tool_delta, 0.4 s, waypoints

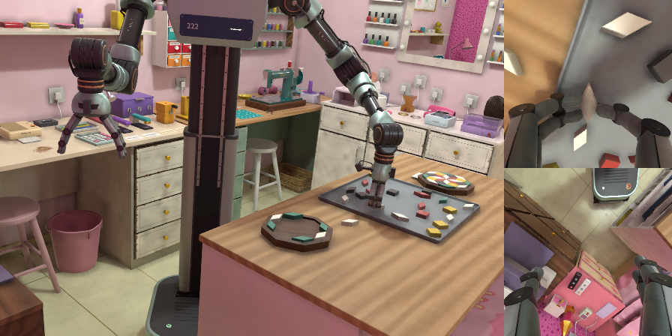R -364 387 1148, 0 100 0, 100 0 5, 126, tips 0 -75 146, 12 74 147, -12 74 147. L 448 596 1436, 0 100 0, 35 0 94, 16, tips 0 19 130, 12 -15 131, -12 -14 131. Base. Camera 629, 3 33 94, 100 -8 0

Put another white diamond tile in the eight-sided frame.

R501499500500500500500 L540437471500500500485t500493497i500505498m500505498 B500500499
